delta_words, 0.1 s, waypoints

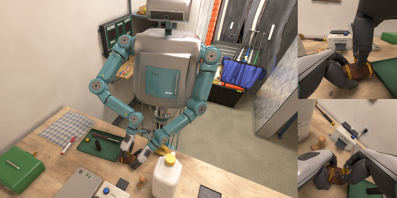R -113 841 519, 0 100 0, -58 0 -81, 20, tips 14 29 124, 21 64 125, 4 64 125. L -89 896 512, -65 74 16, 24 0 97, 50, tips 16 -12 125, 21 -78 125, 5 -78 126. Base. Camera 1829, 0 64 77, 100 -1 0

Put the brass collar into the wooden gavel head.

R down 9 close 14t501512497i500492498m500495498 L down 2 tipaway 0 close 14t499484499i500510499m500506499 B500500500
